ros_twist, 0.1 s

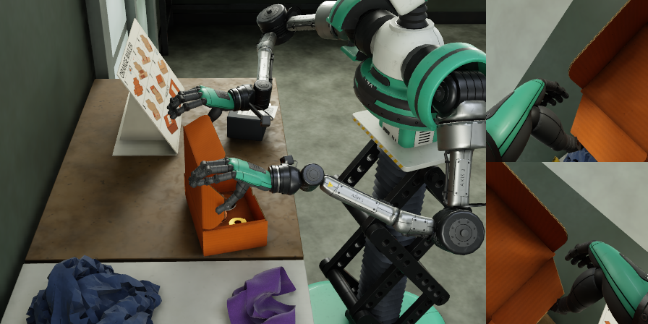R 541 -153 211, 82 -6 -57, 57 20 80, 76, tips 15 1 124, 21 92 126, 4 92 125, -13 93 122, -28 93 108. L 570 156 212, 82 -6 -57, -53 29 -80, 76, tips 14 -1 124, 21 -92 125, 4 -92 125, -13 -93 122, -27 -94 108. Base. Camera 853 1193 1011, -27 -78 -56, -94 33 1

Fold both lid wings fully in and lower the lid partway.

right_twist: {linear: {x: -0.025, y: 0.047, z: -0.001}, angular: {x: 0.00, y: 0.00, z: 0.00}}
right_gripper: {position: 0.076}
right_thumb: {thumb_x: 0.000, thumb_y: 0.000, thumb_z: 0.000}
right_index: {index_x: 0.000, index_y: 0.000, index_z: 0.000}
right_middle: {middle_x: 0.000, middle_y: 0.000, middle_z: 0.000}
right_ring: {ring_x: 0.000, ring_y: 0.000, ring_z: 0.000}
right_little: {little_x: 0.000, little_y: 0.000, little_z: 0.000}
left_twist: {linear: {x: -0.032, y: -0.050, z: -0.001}, angular: {x: 0.00, y: 0.00, z: 0.00}}
left_gripper: {position: 0.076}
left_thumb: {thumb_x: 0.000, thumb_y: 0.000, thumb_z: 0.000}
left_index: {index_x: 0.000, index_y: 0.000, index_z: 0.000}
left_middle: {middle_x: 0.000, middle_y: 0.000, middle_z: 0.000}
left_ring: {ring_x: 0.000, ring_y: 0.000, ring_z: 0.000}
left_little: {little_x: 0.000, little_y: 0.000, little_z: 0.000}
cmd_vel: {linear: {x: 0.000, y: 0.000}, angular: {z: 0.00}}
